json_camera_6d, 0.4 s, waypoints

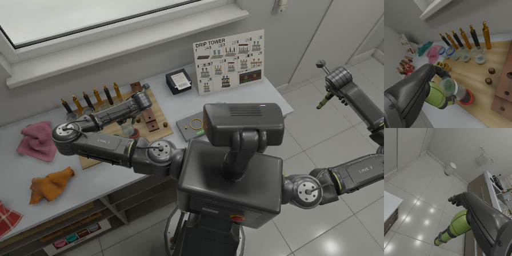R 580 -105 1030, -3 53 85, 93 -30 22, 96, tips 15 -12 123, 21 106 124, 4 106 125, -13 107 122, -28 104 102. L -301 -32 1150, -3 52 85, 98 19 -8, 49, tips 15 -21 124, 24 -83 126, 7 -87 125, -10 -42 56, -22 -41 51. Base. Camera 1941, 3 -52 -85
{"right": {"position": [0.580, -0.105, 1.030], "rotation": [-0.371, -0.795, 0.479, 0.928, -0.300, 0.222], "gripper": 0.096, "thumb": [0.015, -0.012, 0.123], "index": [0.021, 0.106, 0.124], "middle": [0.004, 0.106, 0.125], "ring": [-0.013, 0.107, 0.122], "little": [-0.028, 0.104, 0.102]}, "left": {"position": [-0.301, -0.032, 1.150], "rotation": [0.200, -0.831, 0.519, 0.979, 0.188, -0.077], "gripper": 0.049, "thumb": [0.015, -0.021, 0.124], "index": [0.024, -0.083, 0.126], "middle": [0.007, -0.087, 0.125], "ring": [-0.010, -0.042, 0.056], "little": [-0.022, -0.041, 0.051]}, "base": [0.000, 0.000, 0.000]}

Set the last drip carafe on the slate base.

{"right": {"position": [0.580, -0.105, 1.030], "rotation": [-0.371, -0.796, 0.478, 0.928, -0.300, 0.222], "gripper": 0.096, "thumb": [0.015, -0.012, 0.123], "index": [0.021, 0.106, 0.124], "middle": [0.004, 0.106, 0.125], "ring": [-0.013, 0.107, 0.122], "little": [-0.028, 0.104, 0.102]}, "left": {"position": [-0.147, -0.070, 1.184], "rotation": [0.603, -0.670, 0.433, 0.797, 0.529, -0.291], "gripper": 0.035, "thumb": [0.016, -0.041, 0.120], "index": [0.023, -0.072, 0.125], "middle": [0.006, -0.076, 0.124], "ring": [-0.010, -0.042, 0.056], "little": [-0.021, -0.041, 0.052]}, "base": [0.000, 0.000, 0.000]}
